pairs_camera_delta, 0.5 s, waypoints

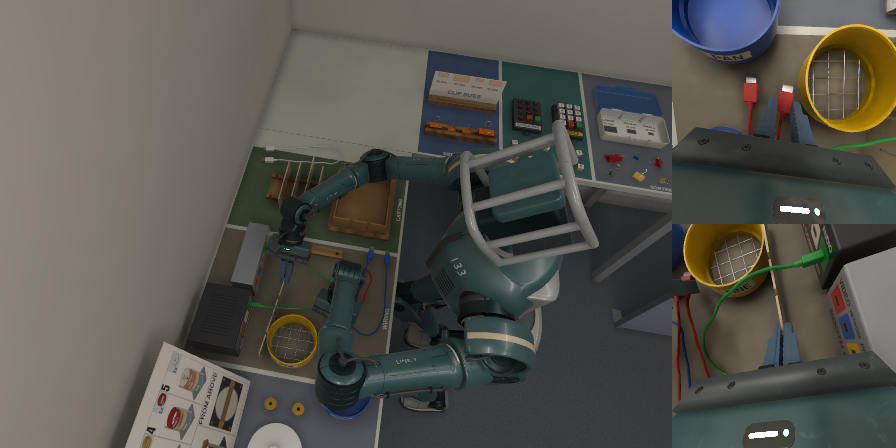R -140 151 1257, -18 89 42, -97 -24 10, 2. L -19 287 1202, -23 81 54, -92 -37 17, 19. Base. Camera 1221, 4 -50 -87

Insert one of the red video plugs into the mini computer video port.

R: position x=-2 y=-1 z=+0 rotation rx=+0.2 ry=-1.8 rz=-3.0 grip=-2 | L: position x=-12 y=-34 z=-56 rotation rx=-0.8 ry=+10.4 rz=+18.0 grip=-19
